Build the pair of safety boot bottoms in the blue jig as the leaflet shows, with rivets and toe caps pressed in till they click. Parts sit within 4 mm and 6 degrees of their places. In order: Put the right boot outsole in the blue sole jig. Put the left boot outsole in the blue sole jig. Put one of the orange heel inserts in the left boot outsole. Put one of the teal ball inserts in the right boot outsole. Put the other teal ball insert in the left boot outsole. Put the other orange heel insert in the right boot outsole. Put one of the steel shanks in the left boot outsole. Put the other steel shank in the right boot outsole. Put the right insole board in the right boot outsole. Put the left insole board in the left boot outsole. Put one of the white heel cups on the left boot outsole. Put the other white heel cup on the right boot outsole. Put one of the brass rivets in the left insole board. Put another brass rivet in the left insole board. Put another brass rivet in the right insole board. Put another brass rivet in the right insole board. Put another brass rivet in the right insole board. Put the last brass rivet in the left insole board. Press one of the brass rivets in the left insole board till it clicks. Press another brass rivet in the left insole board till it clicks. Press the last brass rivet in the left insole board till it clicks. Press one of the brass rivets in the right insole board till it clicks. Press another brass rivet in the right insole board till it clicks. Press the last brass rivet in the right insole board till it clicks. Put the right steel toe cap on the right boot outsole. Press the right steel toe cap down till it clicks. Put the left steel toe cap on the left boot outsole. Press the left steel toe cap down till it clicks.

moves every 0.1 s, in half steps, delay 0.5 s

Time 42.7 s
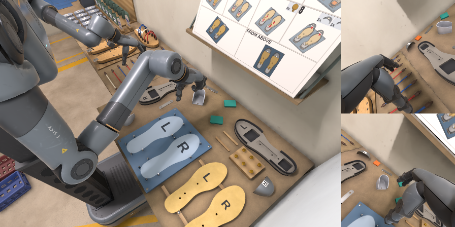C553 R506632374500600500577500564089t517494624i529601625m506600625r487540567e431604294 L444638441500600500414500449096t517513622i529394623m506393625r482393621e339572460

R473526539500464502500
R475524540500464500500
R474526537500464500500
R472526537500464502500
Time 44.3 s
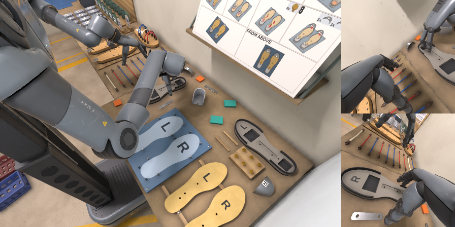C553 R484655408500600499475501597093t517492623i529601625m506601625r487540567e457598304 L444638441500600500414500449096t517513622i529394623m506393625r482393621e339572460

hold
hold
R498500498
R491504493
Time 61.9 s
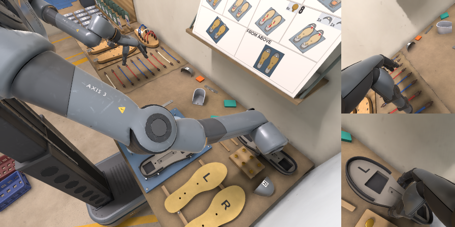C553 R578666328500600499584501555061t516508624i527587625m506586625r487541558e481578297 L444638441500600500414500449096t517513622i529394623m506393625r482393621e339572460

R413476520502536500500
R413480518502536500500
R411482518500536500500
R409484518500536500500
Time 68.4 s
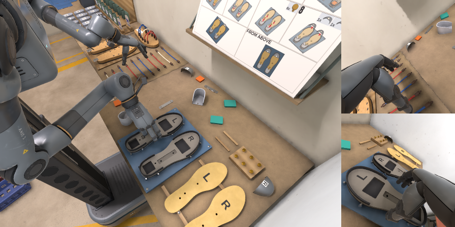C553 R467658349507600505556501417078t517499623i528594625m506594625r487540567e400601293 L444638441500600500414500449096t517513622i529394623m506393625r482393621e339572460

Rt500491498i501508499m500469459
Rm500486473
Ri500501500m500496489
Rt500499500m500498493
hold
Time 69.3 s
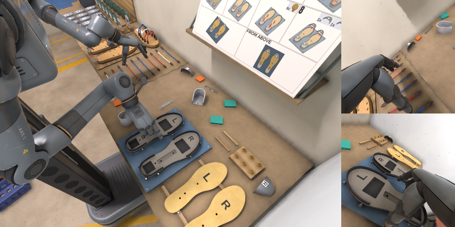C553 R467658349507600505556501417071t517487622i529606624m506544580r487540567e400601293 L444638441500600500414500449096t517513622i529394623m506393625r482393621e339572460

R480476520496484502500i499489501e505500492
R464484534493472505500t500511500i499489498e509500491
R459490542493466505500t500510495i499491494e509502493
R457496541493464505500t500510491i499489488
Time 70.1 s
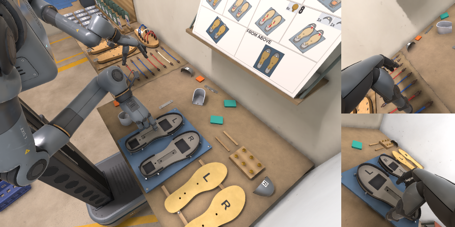C553 R461653354504600503568499427049t517501624i528590624m506544575r487540567e401601291 L444638441500600500414500449096t517513622i529394623m506393625r482393621e339571460

R455500543492462503500t500502499i500496498m500500499r500500499
R457500543492462503500t500511496i499490497m500500498r500500498
R457500543492464503500t500498498i500502498m500500501r500500501e517506514
R455500541492466501500r500500501e517506514
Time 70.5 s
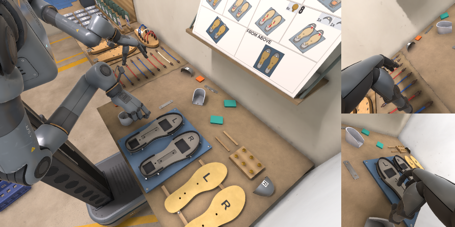C553 R451653363501600498586498448030t517515612i527580615m506544575r487540567e403601291 L444638441500600500414500449096t517513622i529394623m506393625r482393621e339572460

R455502541492464501500m500500502
R455500543492464501500
R455500543492464501500i500501500
R455502543492464499500
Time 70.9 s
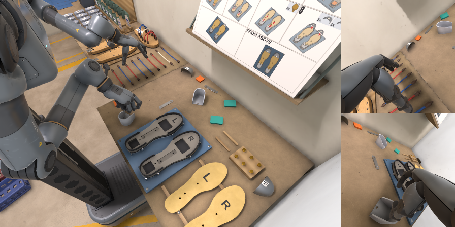C553 R441653372500600491597497475016t517524610i526569611m506544573r487540565e405602294 L444638441500600500414500449096t517513622i529394623m506393625r482393621e339572460

R455508541492464499500
R460516538494468499500
R473524523496480500500
R489526511498492500500
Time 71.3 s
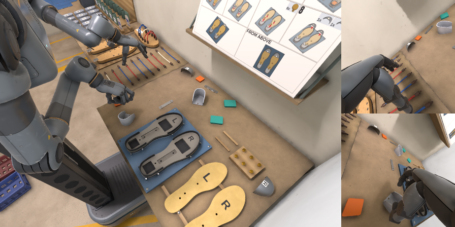C553 R432653382504599484600497502027t517516608i527577609m506544575r487540566e408604298 L444638441500600500414500449096t517513622i529394623m506393625r482393621e339572460

R498518504
hold
R500500498
hold
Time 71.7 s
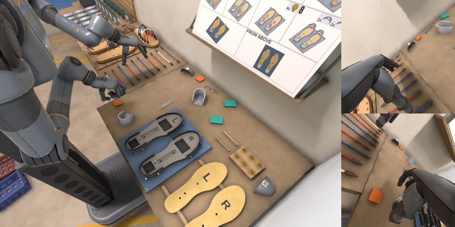C553 R423656390509598480596496527028t517516608i527577609m506544575r487540566e409605304 L444638441500600500414500449096t517513622i529394623m506393625r482393621e339572460

hold
hold
R500506504
R497516510500498500500
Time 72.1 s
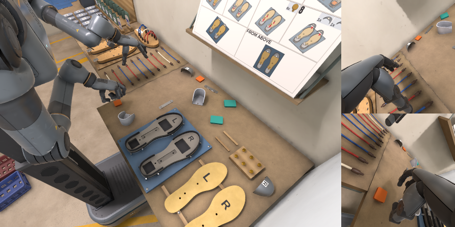C553 R422659391510597480596496529028t517516608i527577609m506544575r487540566e409605305 L444638441500600500414500449096t517513622i529394623m506393625r482393621e339572460

R492528517
R490536521502498502500
R494536517
R497534510e508502517
R500528504
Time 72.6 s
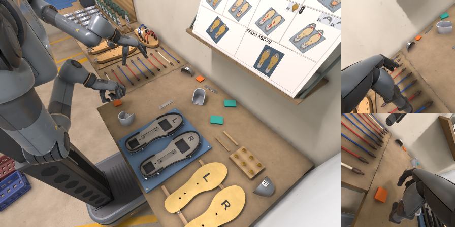C553 R422660391510597480596497529028t517516608i527577609m506544575r487540566e409605305 L444638441500600500414500449096t517513622i529394623m506393625r482393621e339572460

R500520500500500500500
R500510500
hold
hold
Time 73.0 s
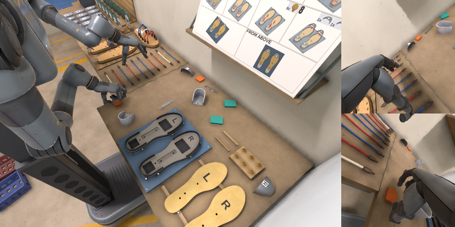C553 R420667395509598480595497530028t517516608i527577609m506544575r487540566e409605309 L444638441500600500414500449096t517513622i529394623m506393625r482393621e339572460

hold
Rt500503499i500497500
Rt500506499i500495500
Rt500505500
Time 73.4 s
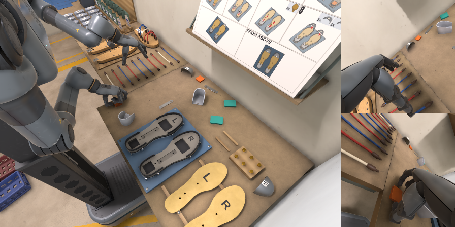C553 R420671395509598480595497530028t517516608i527577609m506544575r487540566e410605311 L444638441500600500414500449096t517513622i529394623m506393625r482393621e339572460

Rt500504500i500495500
Ri500495500
Ri500495500
Rt500498500i500499500
Rt500501499i500498499m500500499r500500499
Rt500502499m500500497r500500497
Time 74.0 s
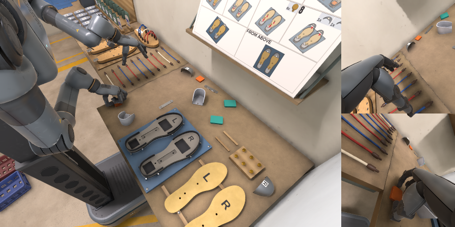C553 R420671395509598480595497530021t517520607i526573609m506544575r487540566e410605311 L444638441500600500414500449096t517513622i529394623m506393625r482393621e339572460

Rt501504499i500496499
Rm500500497r500500497
Rm500500497r500500497
Rt500504499i499495498m500500497
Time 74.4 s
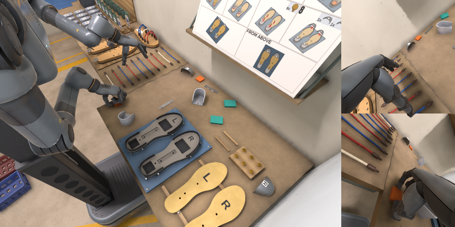C553 R420671395509598480595497530019t517521608i526569609m506544575r487540566e410605311 L444638441500600500414500449096t517513622i529394623m506393625r482393621e339572460

R500498500m500500497r500501498
R500490498
R502476496t501506498i500492497m500500497r500501497
R508456485
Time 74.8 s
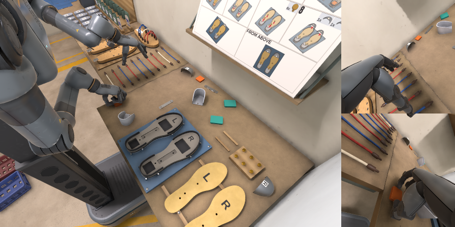C553 R420671395509598480595497530017t517522607i526569609m506544572r487540563e410605311 L444638441500600500414500449096t517513622i529394623m506393625r482393621e339572460

R516440470500498500500m500500497r500501497
R524444448500496500500
R534456429500496500500
R541466418498496500500t501506498m500501498r500501499e530490413
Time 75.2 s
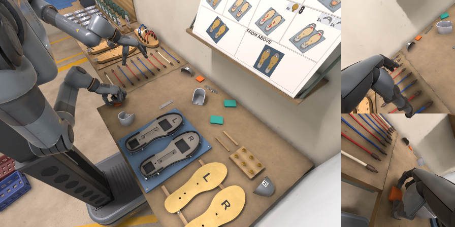C553 R420670395509598480595497530017t517523608i526569609m506544568r487541561e410605311 L444638441500600500414500449096t517513622i529394623m506393625r482393621e339572460

R544474414498496498500e536484411
R544484414500496498500e534476409
R542490414500496500500e532466409
R542494414498496500500e534458413
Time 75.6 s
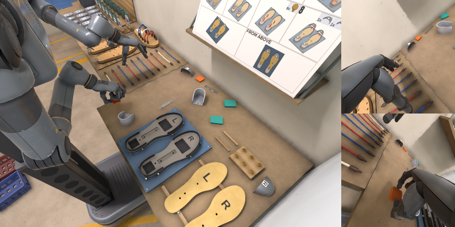C553 R423659389509598481595497532017t517523608i526568609m506544565r487542557e411605302 L444638441500600500414500449096t517513622i529394623m506393625r482393621e339572460

R542500412498496498500e536450415
R544508412500496498500
R542514416500494500500
R539516424
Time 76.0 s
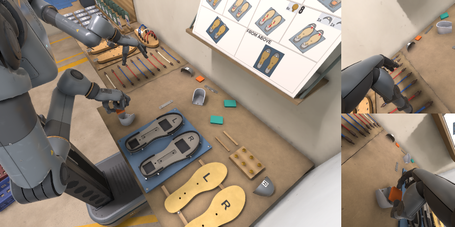C553 R434653368510598482594497535017t517523608i526568609m506545563r486543556e418601282 L444638441500600500414500449096t517513622i529394623m506393625r482393621e339572460

R534516431498496500500
R524512450e528458467
R515508472
R507504489
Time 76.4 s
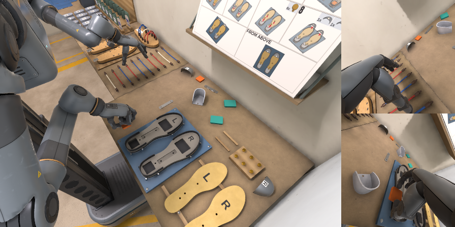C553 R442653351511598482593497538017t517523608i526568609m506545563r486543556e426590263 L444638441500600500414500449096t517513622i529394623m506393625r482393621e339572460

hold
hold
R500504500501500506500
R500510498500500514500
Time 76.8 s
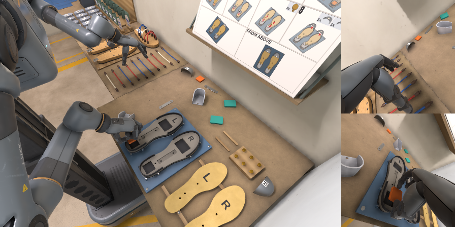C553 R449656336511598481591498541017t517523608i526568609m506545563r486543556e432578251 L444638441500600500414500449096t517513622i529394623m506393625r482393621e339572460

R502514498501498524500
R504518500503498528500
R502518502502500522500
R502516500500500514500
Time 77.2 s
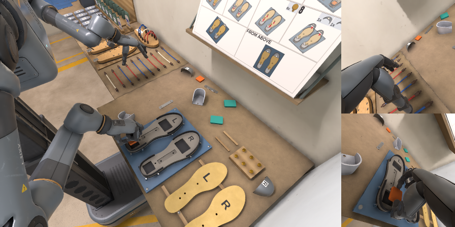C553 R450657335511598481591498541017t517523608i526568609m506545563r486543556e433577251 L444638441500600500414500449096t517513622i529394623m506393625r482393621e339572460

R500512500
R498508500
R500504500
R504502498
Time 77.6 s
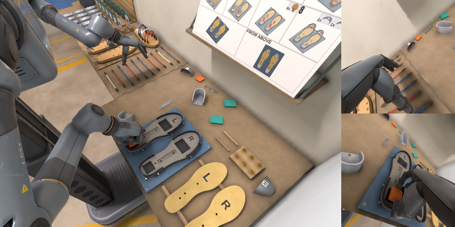C553 R450660334493598483590513541017t517523608i526568609m506545563r486543556e436574250 L444638441500600500414500449096t517513622i529394623m506393625r482393621e339572460

hold
R504500500
R502502500
hold
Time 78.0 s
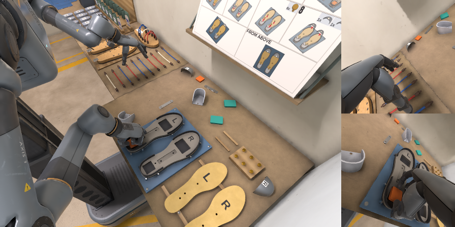C553 R450663335489598483589517541017t517523608i526568609m506545563r486543556e437575250 L444638441500600500414500449096t517513622i529394623m506393625r482393621e339572460

hold
hold
Rt501503499i500496499
Rt501500500i500499500
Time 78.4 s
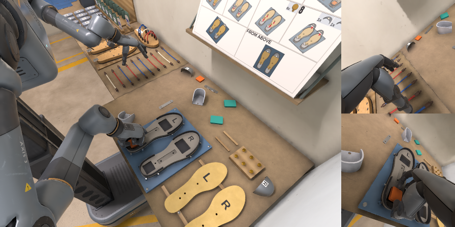C553 R451663334489598483589517541017t517523608i526568609m506545563r486543556e438575250 L444638441500600500414500449096t517513622i529394623m506393625r482393621e339572460

Rt500499500i500501500
Rt500498500i500502500
Rt499497500i500503500
Rt500494500i501507500m500499505r500498504
Rm500500506r500499505
Rt500497500m500500506r500499505
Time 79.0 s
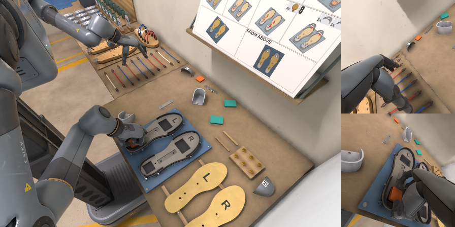C553 R450663334489598483589517541017t517523608i526568609m506545563r486543556e438575250 L444638441500600500414500449096t517513622i529394623m506393625r482393621e339572460

Rm500500506r500499506
Rm500499505
Rm500499504r500499504
hold
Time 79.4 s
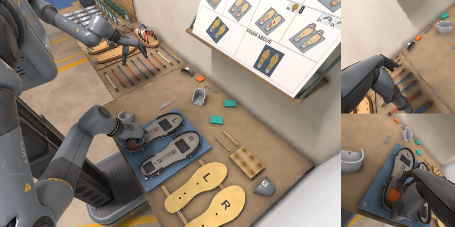C553 R450663334489598483589517541021t517520608i526571609m506545563r486543556e438575250 L444638441500600500414500449096t517513622i529394623m506393625r482393621e339572460

hold
Re486502498
Re452508497
Re424514497
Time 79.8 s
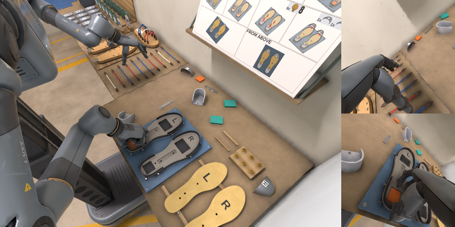C553 R450663334489598483589517541027t517516608i527576609m506544573r487541565e438575250 L444638441500600500414500449096t517513622i529394623m506393625r482393621e339572460

R500500500e411514502
Re407512508
Re406510514
R502500498e405510522
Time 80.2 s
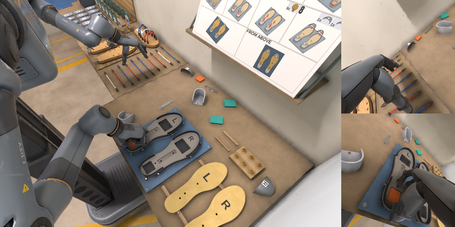C553 R451663334489598482589517541027t517516608i527576609m506543574r487540566e437575250 L444638441500600500414500449096t517513622i529394623m506393625r482393621e339572460

Re404508529
R500500498e416504533
Re449502522
hold
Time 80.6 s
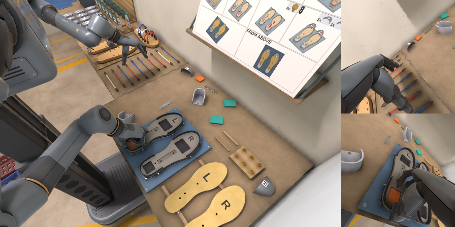C553 R450663335489598483589517541027t517516608i527576609m506543574r487540566e418578251 L444638441500600500414500449096t517513622i529394623m506393625r482393621e339571460

hold
hold
hold
R502488500t500498500i500502500
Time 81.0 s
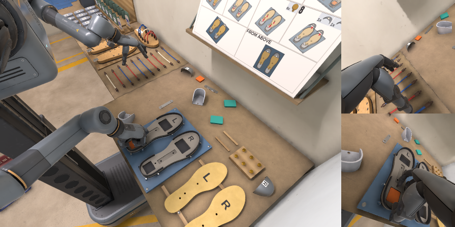C553 R450663334489598483589517541027t517516608i527576609m506543574r487540566e399579257 L444638441500600500414500449096t517513622i529394623m506393625r482393621e339572460

R510474503500498500500
R535466512502492498500t500499500
R562466519504486498500
R584470525504480498500
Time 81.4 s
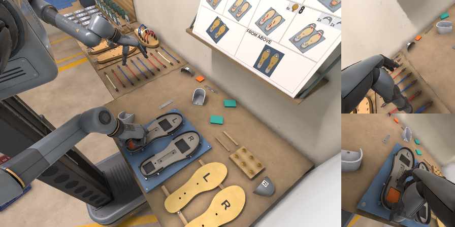C553 R451663334489598483589517542027t517516608i527576609m506543574r487540566e396580258 L444638441500600500414500449096t517513622i529394623m506393625r482393621e339572460

R593474529504478498500e591520496
R599478529506476499500e599514497
R599480529506476497500e597508501
R597484529506476497500
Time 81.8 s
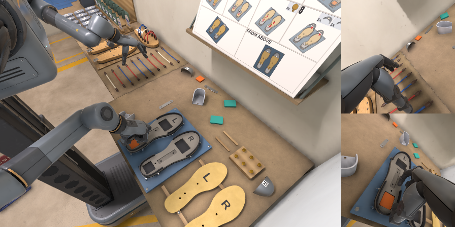C553 R456658336491598484588516545029t517514608i527578609m506543574r487540566e399580257 L444638441500600500414500449096t517513622i529394623m506393625r482393621e339572460

R595488531506478499500
R599490529506478499500
R599494529506476499500
R599498531508476499500
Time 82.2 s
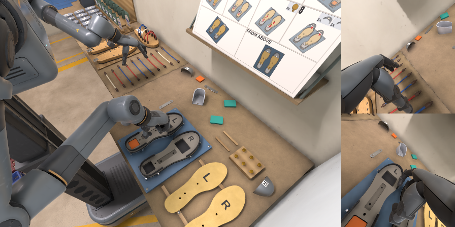C553 R477653342494599486579513560029t517515608i527578609m506543574r487540566e417584256 L444638441500600500414500449096t517513622i529394623m506393625r482393621e339572460

R597502531508476499500
R597506529506476501500
R597510529506476501500
R597512529508478501500
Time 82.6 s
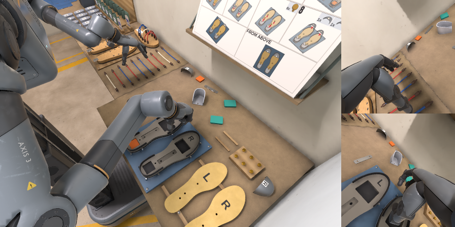C553 R499650349498599490567509573029t517515608i527578609m506543574r487540566e438584258 L444638441500600500414500449096t517513622i529394623m506393625r482393621e339572460

R597516529508478501500
R588522526506480499500
R574528522504482498500
R543530515504490500500
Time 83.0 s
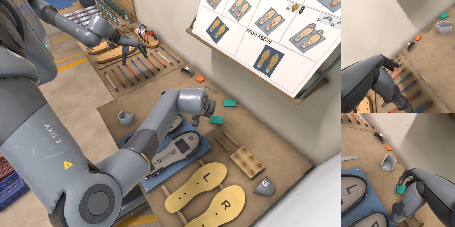C553 R521651355499600494552505585029t517515608i527578609m506543574r487540566e458580265 L444638441500600500414500449096t517513622i529394623m506393625r482393621e339572460

R517524506502496500500
R500516500
R498504500
hold
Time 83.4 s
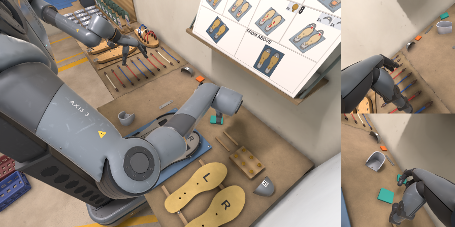C553 R541656361500600499538501592029t517515608i527578609m506543574r487540566e474577277 L444638441500600500414500449096t517513622i529394623m506393625r482393621e339572460

hold
R494506501
R487514505
R477524507
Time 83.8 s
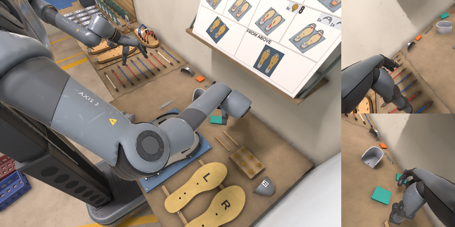C553 R545660363499600500535500594029t517515608i527578609m506543574r487540566e478578285 L444638441500600500414500449096t517513622i529394623m506393625r482393621e339572460

R473532507
R477536505500502498500
R488534503
R496528502
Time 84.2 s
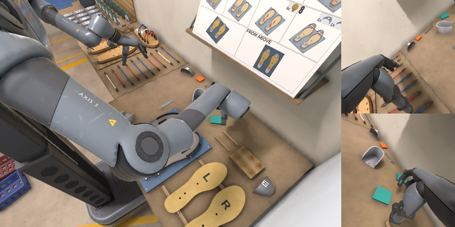C553 R544661363500600500535500594029t517515608i527578609m506543574r487540566e477578285 L444638441500600500414500449096t517513622i529394623m506393625r482393621e339572460

R500522502
R500510502
R500502500
hold
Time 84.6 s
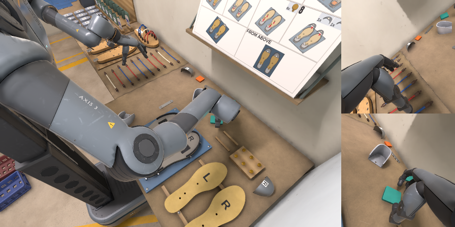C553 R540668364500600500536500593029t517515608i527578609m506543574r487540566e475581286 L444638441500600500414500449096t517513622i529394623m506393625r482393621e339572460

hold
Rt501502500i500497500
Rt500505500i499495500
hold
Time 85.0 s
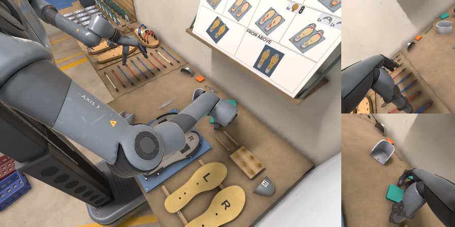C553 R539672365500600500536500593029t517515608i527578609m506543574r487540566e474583288 L444638441500600500414500449096t517513622i529394623m506393625r482393621e339572460

Rt500504500i500495500
Rt500503500i499495500
Ri499495500
Rt500499499i500499499
Rt501502498i500497498m500500499r500500499
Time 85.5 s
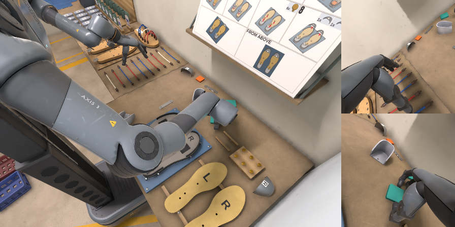C553 R540671365500600500536500593026t517516608i527575609m506543574r487540566e474583288 L444638441500600500414500449096t517513622i529394623m506393625r482393621e339572460

Rm500500497r500500497
Rt501504499i500496499
Rt500503500m500500497r500500497
Rt500503500m500500497r500500497
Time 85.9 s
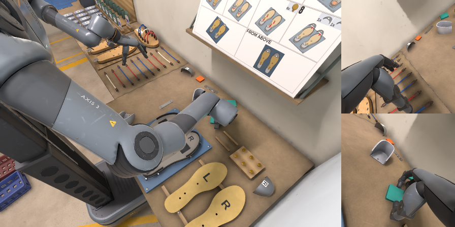C553 R540671365500600500536500593021t517520608i526571610m506543574r487540566e474583288 L444638441500600500414500449096t517513622i529394623m506393625r482393621e339572460

Rt500504500i500495499m500500497
R498500500t500504499m500500497r500500497
R498490498
R494476495500502500500t500506499i499493498m500500497r500501498
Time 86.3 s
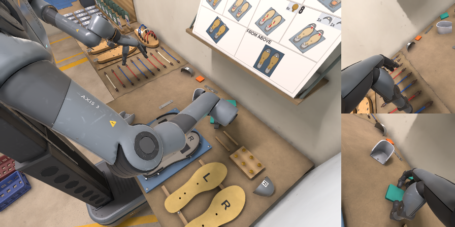C553 R540671365501600500536500593020t518520607i526571609m506544572r487540564e474583288 L444638441500600500414500449096t517513622i529394623m506393625r482393621e339572460

R478460479500512502500
R458450463500522502500
R443448451500530500500t501507498m500501498r500501498
R438452447500536500500
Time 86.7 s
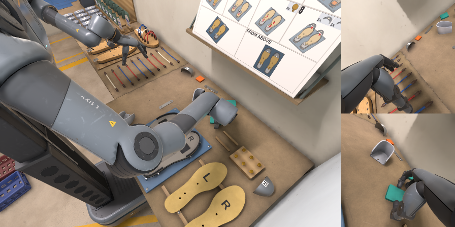C553 R539671365501600500536500593020t517521608i526570609m506544568r487540561e474583288 L444638441500600500414500449096t517513622i529394623m506393625r482393621e339572460

R436460444500538500500
R436468444500538500500
R436478444500536500500
R436486444500536500500
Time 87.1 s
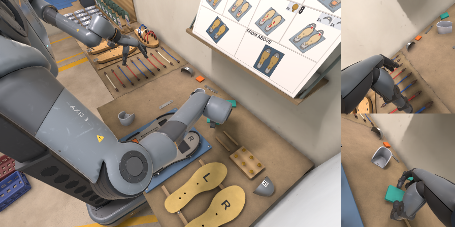C553 R533662359500600500546501589019t516521608i526570609m506544565r487541559e470581278 L444638441500600500414500449096t517513622i529394623m506393625r482393621e339572460

R436494443500538500500
R436502442498538500500
R440514447498534502500
R449526454500530502500
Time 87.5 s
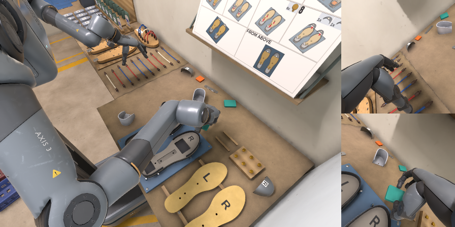C553 R519654347500600500569500573020t516521608i526570610m506545564r487542557e451583263 L444638441500600500414500449096t517513622i529394623m506393625r482393621e339572460

R469530472500518500500
R485530488498508500500
R496520498
hold
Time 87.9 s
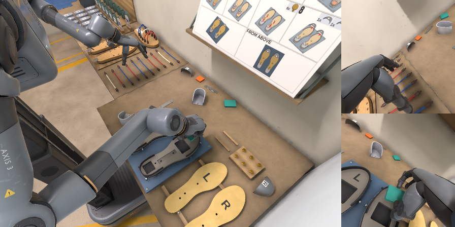C553 R507653337500600500584500554020t516521608i526570610m506545564r487542557e429586258 L444638441500600500414500449096t517513622i529394623m506393625r482393621e339572460

hold
hold
R500506500504500502500
R502514500508500503500
